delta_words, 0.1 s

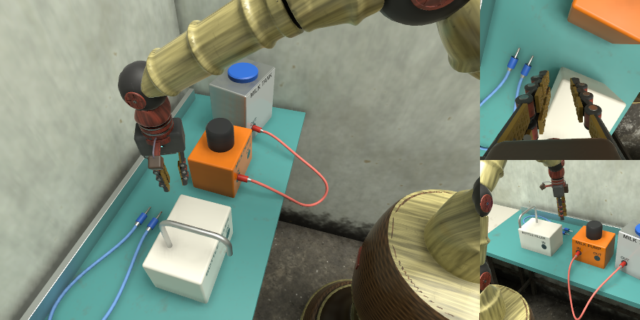R -171 561 454, -1 100 7, 99 0 13, 31. Base. Camera 749, -2 74 68, 100 2 0

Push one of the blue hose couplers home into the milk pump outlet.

R left 48 down 24 near 9 tipaway 1 cw 14 B500500500
